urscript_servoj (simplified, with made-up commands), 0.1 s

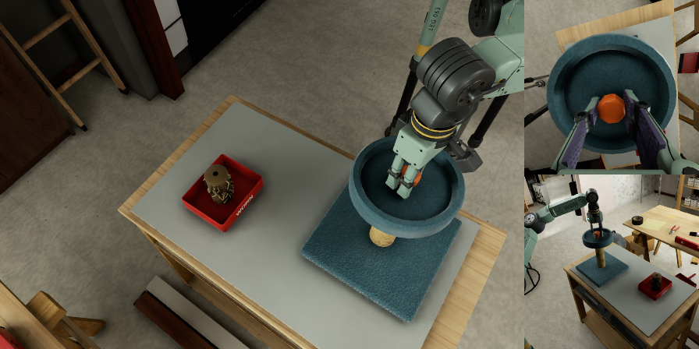R joints -27 119 86 68 64 104 -108, 788 -113 306, 0 0 -100, 88 -47 0, 37. Torso joints 579. Camera 1210 -169 922, -46 -26 -85, -38 92 -8
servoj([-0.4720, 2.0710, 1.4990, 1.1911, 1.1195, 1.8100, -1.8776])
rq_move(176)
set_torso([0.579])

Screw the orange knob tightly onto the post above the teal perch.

servoj([-0.4666, 2.0367, 1.4518, 1.1870, 1.1676, 1.8420, -1.4182])
rq_move(196)
